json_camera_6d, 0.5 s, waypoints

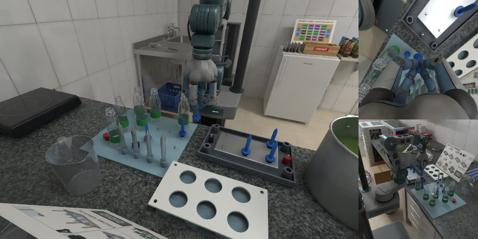R 65 -56 628, -2 83 55, -45 48 -75, 6, tips 0 -11 157, 12 0 156, 0 13 157, -13 0 157. Base. Camera 484, 1 -84 -55
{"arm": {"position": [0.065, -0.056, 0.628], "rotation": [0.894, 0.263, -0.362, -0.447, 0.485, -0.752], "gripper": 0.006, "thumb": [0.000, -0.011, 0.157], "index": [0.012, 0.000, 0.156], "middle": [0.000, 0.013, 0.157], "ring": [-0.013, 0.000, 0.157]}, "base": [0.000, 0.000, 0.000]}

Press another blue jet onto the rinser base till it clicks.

{"arm": {"position": [0.159, 0.011, 0.611], "rotation": [0.945, 0.187, -0.266, -0.326, 0.512, -0.795], "gripper": 0.000, "thumb": [0.000, 0.012, 0.141], "index": [-0.020, 0.000, 0.133], "middle": [0.000, -0.022, 0.132], "ring": [0.021, 0.000, 0.132]}, "base": [0.000, 0.000, 0.000]}
